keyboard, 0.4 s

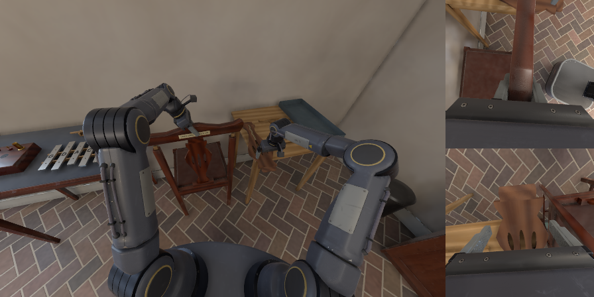R 249 618 537, 2 99 17, -99 4 -17, 110. L -130 471 563, 44 89 11, 24 0 -97, 32. Base. Camera 693, 0 73 69, 100 0 0

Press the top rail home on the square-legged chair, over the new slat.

L> a1 f10 x31
